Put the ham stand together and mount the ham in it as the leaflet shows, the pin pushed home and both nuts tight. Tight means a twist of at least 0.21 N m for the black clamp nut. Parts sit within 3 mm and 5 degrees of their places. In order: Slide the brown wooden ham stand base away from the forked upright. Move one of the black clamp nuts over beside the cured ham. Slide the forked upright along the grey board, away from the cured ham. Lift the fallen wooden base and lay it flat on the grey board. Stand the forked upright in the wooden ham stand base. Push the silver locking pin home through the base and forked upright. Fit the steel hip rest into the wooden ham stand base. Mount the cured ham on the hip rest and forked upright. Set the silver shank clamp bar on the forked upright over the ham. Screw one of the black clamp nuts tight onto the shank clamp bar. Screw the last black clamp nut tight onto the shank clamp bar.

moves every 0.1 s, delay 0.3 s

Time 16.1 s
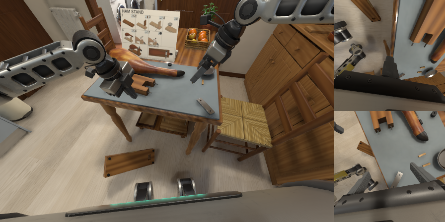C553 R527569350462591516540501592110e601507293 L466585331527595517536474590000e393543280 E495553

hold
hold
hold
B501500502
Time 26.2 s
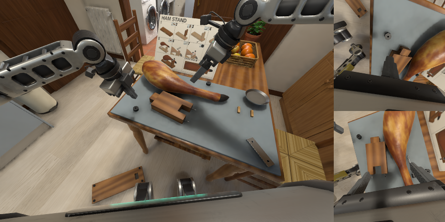C553 R527569350462591516540501592110e601507293 L466585331527595517536474590000e393543280 E495553

B501500491
B501500491
B500500492
B500500493
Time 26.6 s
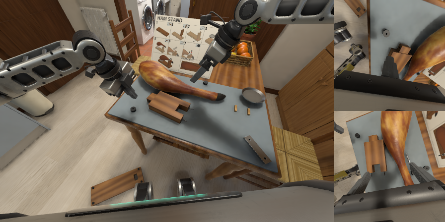C553 R527569350462591516540501592110e601507293 L466585331527595517536474590000e393543280 E495553

B500500493
B500500493
B500500493
B500500493
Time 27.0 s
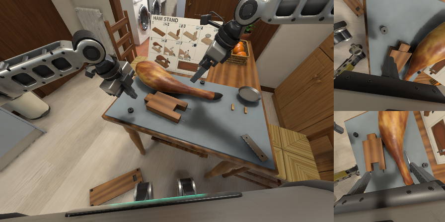C553 R527569350462591516540501592110e601508293 L466585331527595517536474590000e393543280 E495553

B500500494
B500500495
B500500495
B500500495
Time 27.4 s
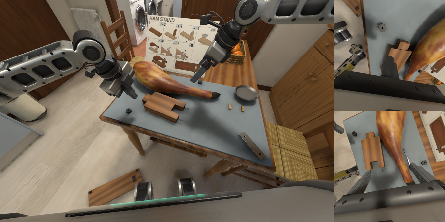C553 R527569350462591516540501592110e601508293 L466585331527595517536474590000e393543280 E495553

B500500496
B500500497
B500500498
B501500498
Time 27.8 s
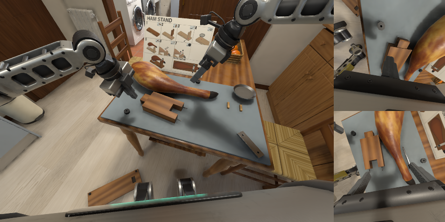C553 R527569350462591516540501592110e601507293 L466585331527595517536474590000e393543280 E495553

hold
B500500499
B499500498
B500500490
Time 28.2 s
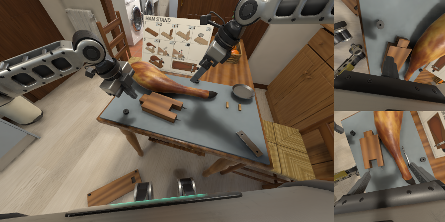C553 R527569350462591516540501592110e601508293 L466585331527595517536474590000e393543280 E495553

B501500479
B501500473
R501500500 L501500500 B500500480
hold
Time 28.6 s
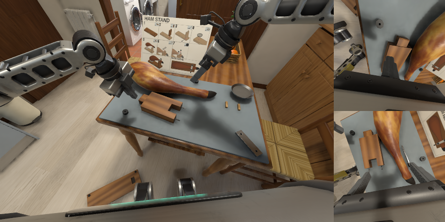C553 R527569350462591516540501592110e602507293 L466585331527595517536474590000e393543280 E495553

R499500500 L499500500 B500500499
B500500499
B500500497
B500500496
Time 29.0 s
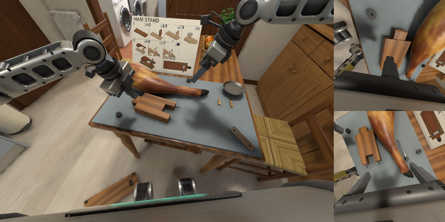C553 R527569350461591516540501592110e601508293 L466585331527595517536474590000e393543280 E495553

B500500495
B501500494
B501500493
B500500492
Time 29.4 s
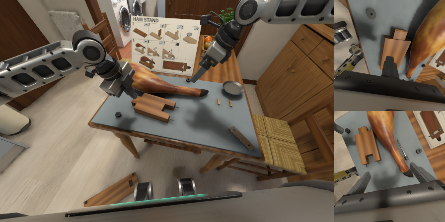C553 R527569350462591516540501592110e601508293 L466585331527595517536474590000e393543280 E495553

B500500491
B500500490
B500500489
B500500489
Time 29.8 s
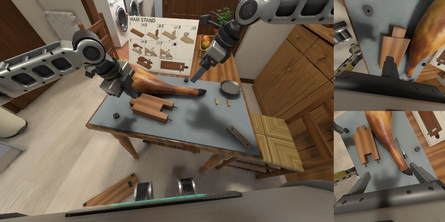C553 R527569350462591516540501592110e601508293 L466585331527595517536474590000e393543280 E495553

B500500488
B501500487
B501500486
B500500486
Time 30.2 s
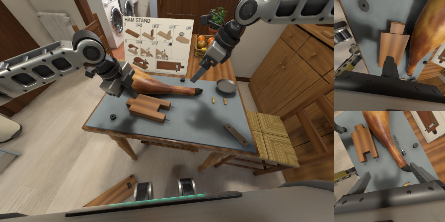C553 R527569350462591516540501592110e601508293 L466585331527595517536474590000e393543280 E495553

B500500485
B500500484
B501500484
B501500484
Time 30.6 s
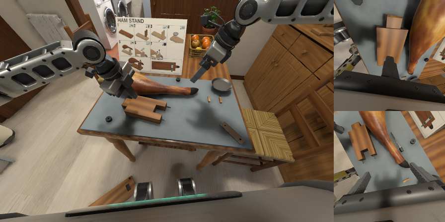C553 R527569350462591516540501592110e601508293 L466585331527595517536474590000e393543280 E495553

B500500483
B500500483
B500500483
B501500482
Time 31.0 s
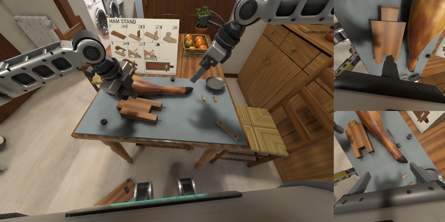C553 R527569350461591516540501592110e601508293 L466585331527595517536474590000e393543280 E495553

B501500482
B500500482
B500500506
hold
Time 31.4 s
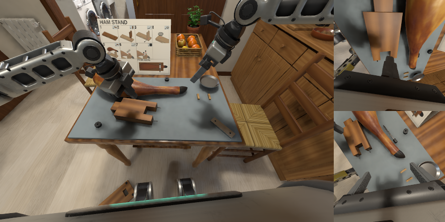C553 R527569350462591516540501592110e601508293 L466585331527595517536474590000e393543280 E495553

hold
hold
hold
hold
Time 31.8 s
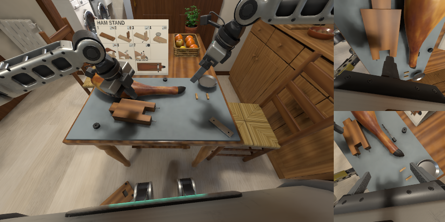C553 R527569350461591516540501592110e602508293 L466585331527595517536474590000e393543280 E495553

hold
hold
hold
hold
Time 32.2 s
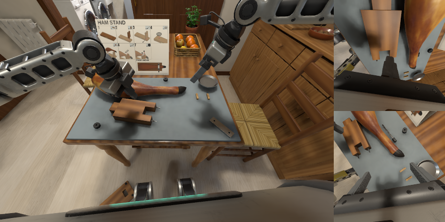C553 R527569350462591516540501592110e601508293 L466585331527595517536474590000e393543280 E495553

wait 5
B500500501
B500500504
B500500508
B500500509
B500500506
L498501499500498500500 B500500497
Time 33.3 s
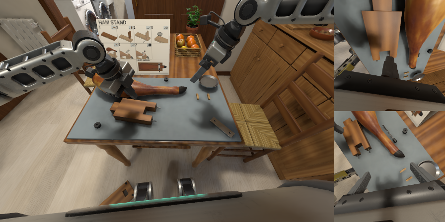C553 R527569350461591516540501592110e602508293 L466585331527595517536474590000e393543280 E495553

R501500500 L494502498499494501500
R502500500 L487505495497488502500
L475509490496479503500
R498500500 L465512487495471504540
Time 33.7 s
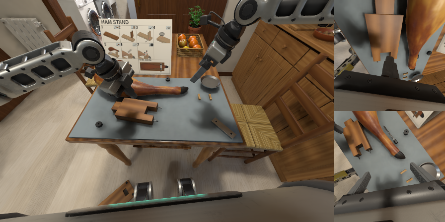C553 R527569350462591516540501592110e601508294 L465586331526595517534474590000e392543279 E495553

L462512485494468505540
L462512485493467504538
L462513484493467503500
L462513484493467503500
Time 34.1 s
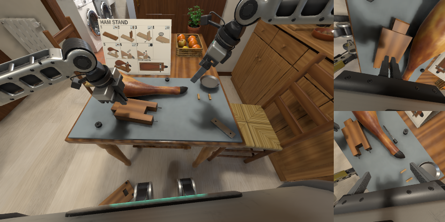C553 R527569350462591516540501592110e602508293 L453590326515597518502481598021e388544275 E495553

L463513483492467502500
L464512483492468501500
L466512484492469500500
L472510487493474500500
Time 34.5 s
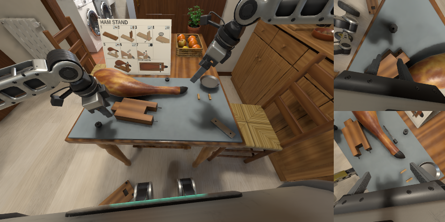C553 R527569350461591516540501592110e601508293 L437595319503599512455491589044e382544266 E495553

L481507491495482500500
L489504495498490501500
L495502498499496501500
L499500499
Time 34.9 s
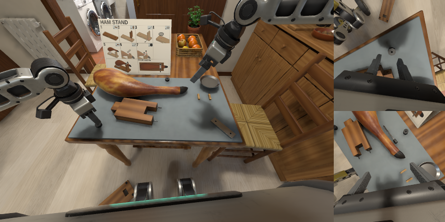C553 R527569350462591516540501592110e601508293 L424600312500600501422499563044e377544257 E495553

hold
hold
L501502501500504499500e500497501
L501505501500509499500
L501509502500516500500
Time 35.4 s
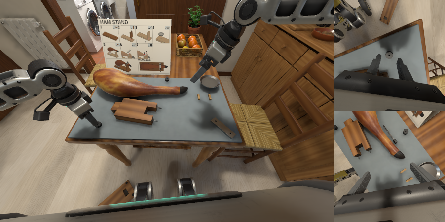C553 R527569350462591516540501592110e601508293 L421601311500600500418500558044e376544255 E495553

L501513503500521500500
L501515502500520500500
L501516502500516500500
L501516501500510500500
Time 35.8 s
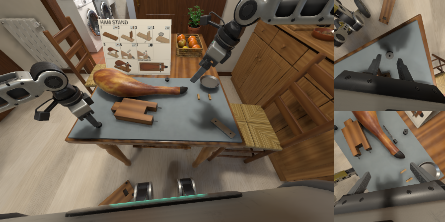C553 R527569350462591516540501592110e601508293 L422603312500600500427500568044e376543256 E495553

L500515501500505500500
L500512500
L500508500500500500460
L500503500501499500460
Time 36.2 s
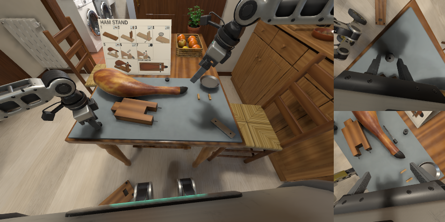C553 R527569350462591516540501592110e601508293 L422610313500600500445500584044e377546257 E495553

L500501500500500500475
L500501500500500500500
hold
hold
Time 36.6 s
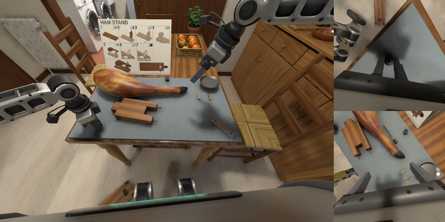C553 R527569350462591516540501592110e601508293 L422613313500600500446500584025e378547257 E495553

L500494500
L499488502500499500500
L493484513500496500500
L485485525500492500500
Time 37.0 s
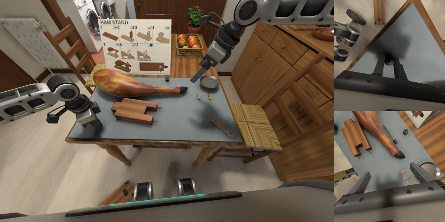C553 R527569350462591516540501592110e601508293 L422613313500600500447500584025e378547257 E495553

L476490539500488500500
L470495549500485500500
L468497553500484500500e517498529
L469498552501484500500
